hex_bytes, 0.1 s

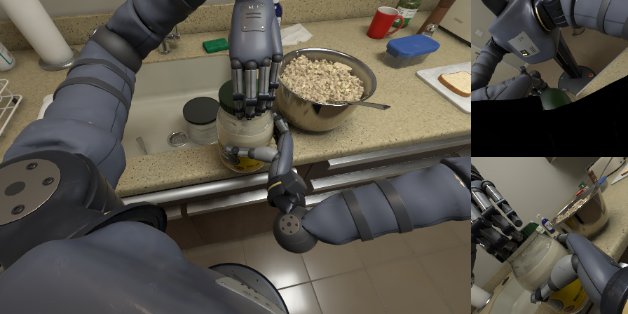R 31 335 309, -70 10 71, 70 -12 71, 96, tips 18 -21 119, 21 110 122, 4 108 124, -12 105 122, -28 104 102. L 12 241 314, 1 100 8, -1 -8 100, 91, tips 15 9 124, 20 -96 125, 4 -97 125, -12 -94 121, -28 -92 108. Camera 1346, 0 82 57, 100 0 0

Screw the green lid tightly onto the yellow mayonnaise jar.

8008008008008008000007F07F38008008008008008008008008008008008008008048048018067EF8E9366800800800800800800800800800800800800800800800
